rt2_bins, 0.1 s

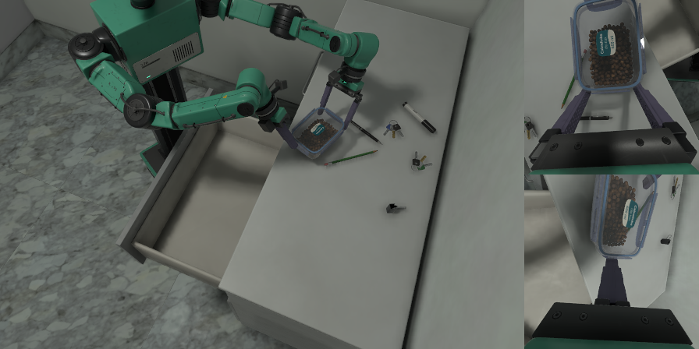R 586 125 313, 49 27 -83, 82 19 54, 0. L 581 288 295, 16 -39 -91, -98 -15 -11, 80. Camera 968 -284 1208, -36 28 -89, 61 79 0

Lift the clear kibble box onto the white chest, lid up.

0 130 131 124 128 128 128 255 130 131 124 128 128 128 0
